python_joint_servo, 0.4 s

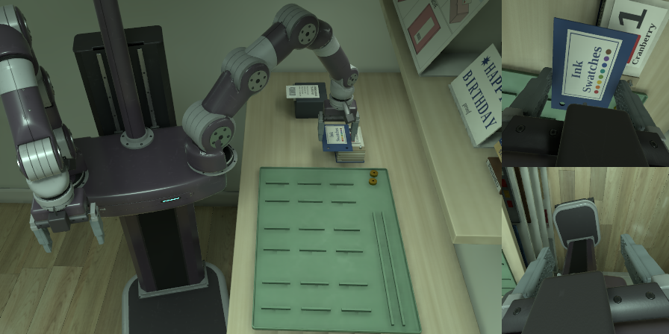R joints -13 -5 8 121 0 55 13, 326 -123 309, 0 0 -100, 0 -100 0, 94. L joints 114 45 7 94 1 35 53, -116 592 97, 1 -1 -100, 22 98 -1, 89. Torso joints 721. Base. Camera 1040 132 1122, -72 12 -69, 18 98 -3
right.servo_j([-0.235, -0.080, 0.148, 2.113, 0.003, 0.961, 0.234])
right.gripper.move(0.094)
left.servo_j([1.984, 0.792, 0.119, 1.633, 0.009, 0.607, 0.932])
left.gripper.move(0.089)
torso.move(0.721)
base.move(0.000, 0.000, 0.000)

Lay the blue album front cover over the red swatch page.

right.servo_j([-0.235, -0.080, 0.148, 2.114, 0.001, 0.960, 0.234])
left.servo_j([2.024, 0.921, 0.073, 1.453, 0.002, 0.694, 0.900])
left.gripper.move(0.086)
